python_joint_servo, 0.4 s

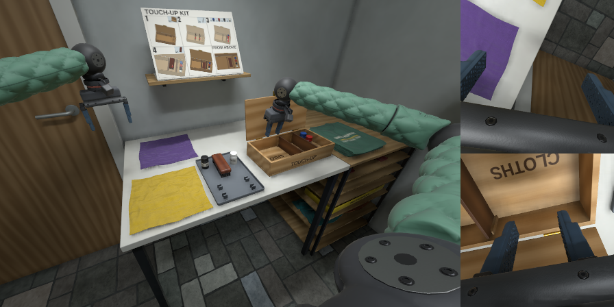R joints 55 88 -47 108 85 -87 29, 655 -660 141, 21 -4 -98, 16 99 0, 46. L joints 101 14 -88 70 98 -97 57, 904 -66 247, 0 0 -100, 0 100 0, 110. Torso joints 541. Base. Head -35 32. Camera 135 -58 521, 69 -48 -54, -57 -82 0
right.servo_j([0.967, 1.530, -0.829, 1.889, 1.479, -1.519, 0.512])
right.gripper.move(0.046)
left.servo_j([1.760, 0.240, -1.540, 1.225, 1.714, -1.698, 0.998])
left.gripper.move(0.110)
torso.move(0.541)
base.move(0.000, 0.000, 0.000)
head.move(-0.611, 0.560)

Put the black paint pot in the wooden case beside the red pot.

right.servo_j([1.048, 1.388, -0.868, 1.941, 1.413, -1.607, 0.666])
left.servo_j([1.760, 0.240, -1.540, 1.227, 1.714, -1.698, 0.999])
base.move(0.000, 0.000, -0.001)
head.move(-0.609, 0.560)
